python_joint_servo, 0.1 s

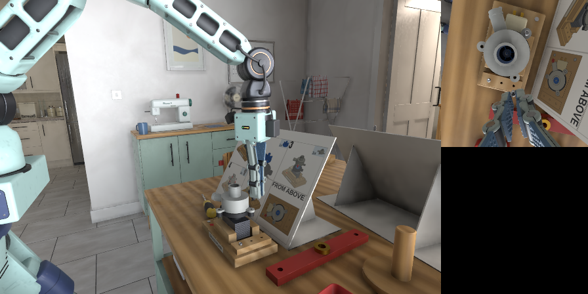R joints 27 45 13 81 -12 54 47, 581 -185 158, 1 0 -100, 85 53 0, 7. Torso joints 368. Base. Camera 287 -657 374, 39 90 -20, 91 -40 -4
arm.servo_j([0.476, 0.790, 0.235, 1.420, -0.204, 0.950, 0.825])
arm.gripper.move(0.007)
torso.move(0.368)
base.move(0.000, 0.000, 0.000)

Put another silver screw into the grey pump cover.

arm.servo_j([0.451, 0.805, 0.227, 1.458, -0.206, 0.903, 0.850])
arm.gripper.move(0.000)
